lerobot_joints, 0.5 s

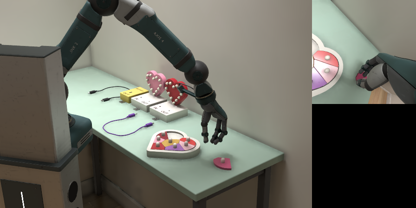R joints 71 28 110 22 -28, 224 -478 73, -34 12 -93, 64 -70 -32, 17, tips 15 31 124, 24 62 126, 7 63 125. Torso joints 558. Base. Camera -1164 -742 775, 88 28 -38, 29 -96 -3
{"j1.pos": 70.8, "j2.pos": 28.0, "j3.pos": 109.6, "j4.pos": 22.1, "j5.pos": -27.6, "grip.pos": 18, "thumb_x.pos": 15.0, "thumb_y.pos": 30.7, "thumb_z.pos": 124.3, "index_x.pos": 24.2, "index_y.pos": 62.2, "index_z.pos": 125.8, "middle_x.pos": 6.5, "middle_y.pos": 62.9, "middle_z.pos": 125.2, "t1.pos": 557.9, "forward.pos": 0.0, "left.pos": 0.0, "turn_left.pos": 0.0}

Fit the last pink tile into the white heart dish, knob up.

{"j1.pos": 76.6, "j2.pos": 31.0, "j3.pos": 110.5, "j4.pos": 8.4, "j5.pos": -0.8, "grip.pos": 17, "thumb_x.pos": 15.2, "thumb_y.pos": 30.7, "thumb_z.pos": 124.3, "index_x.pos": 24.2, "index_y.pos": 62.3, "index_z.pos": 125.8, "middle_x.pos": 6.5, "middle_y.pos": 63.0, "middle_z.pos": 125.1, "t1.pos": 557.9, "forward.pos": -0.1, "left.pos": 0.0, "turn_left.pos": 0.0}
